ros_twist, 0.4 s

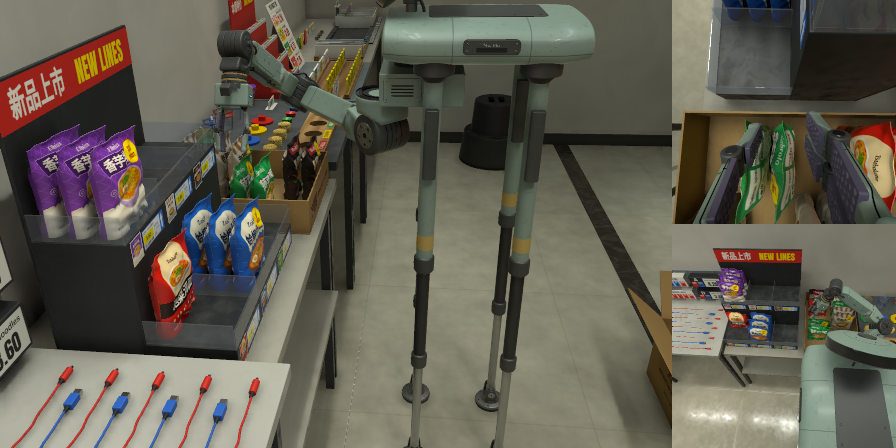R 587 136 1024, 1 41 -91, 100 1 1, 46. Base. Camera 122 1597 1568, 13 -88 -46, -99 -13 -3

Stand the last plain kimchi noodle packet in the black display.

twist: {linear: {x: 0.219, y: -0.084, z: -0.027}, angular: {x: -0.09, y: 0.01, z: -0.01}}
gripper: {position: 0.046}
cmd_vel: {linear: {x: 0.000, y: 0.000}, angular: {z: 0.000}}
